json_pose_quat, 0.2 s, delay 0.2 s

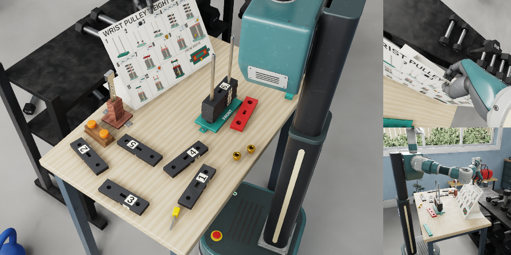R 549 -227 251, -47 14 -87, 80 -34 -49, 7, tips 16 37 122, 23 60 124, 6 60 124, -10 40 65, -21 39 59. Base. Camera -116 919 1108, 27 -61 -75, -92 -40 0
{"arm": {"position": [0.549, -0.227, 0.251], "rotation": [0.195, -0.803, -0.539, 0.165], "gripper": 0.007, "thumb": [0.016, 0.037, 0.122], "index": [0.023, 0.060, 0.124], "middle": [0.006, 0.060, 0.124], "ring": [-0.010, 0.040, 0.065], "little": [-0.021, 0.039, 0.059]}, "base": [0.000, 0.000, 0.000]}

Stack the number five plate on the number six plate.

{"arm": {"position": [0.549, -0.226, 0.252], "rotation": [0.194, -0.803, -0.539, 0.165], "gripper": 0.016, "thumb": [0.015, 0.031, 0.124], "index": [0.024, 0.062, 0.125], "middle": [0.006, 0.062, 0.125], "ring": [-0.010, 0.040, 0.066]}}
